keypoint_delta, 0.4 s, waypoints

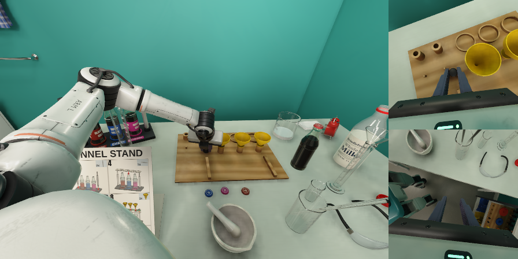R 350 330 1, -4 98 20, 98 0 18, 42. L 55 501 561, 8 86 50, 98 1 -18, 24. Base. Head 44 35. Camera 527, 0 57 82, 100 0 0

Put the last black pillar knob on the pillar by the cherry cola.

L499481501486500503509500497 B500500500 E500500
